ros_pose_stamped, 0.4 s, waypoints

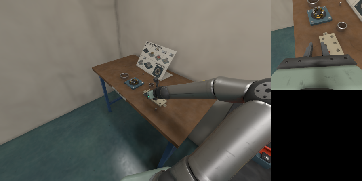R 571 -54 76, 73 27 -63, 34 -94 0, 28. Base. Head -10 40. Camera 16 135 592, 75 -13 -64, -18 -98 0
pose: {position: {x: 0.5709, y: -0.0540, z: 0.0756}, orientation: {x: -0.889, y: -0.155, z: -0.425, w: 0.075}}
gripper: {position: 0.0284}
base: {forward: 0.0000, left: 0.0000, turn_left: 0.000}
head: {pan: -0.176, tilt: 0.700}

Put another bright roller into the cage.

pose: {position: {x: 0.4277, y: -0.0993, z: 0.0578}, orientation: {x: -0.887, y: -0.182, z: -0.415, w: 0.085}}
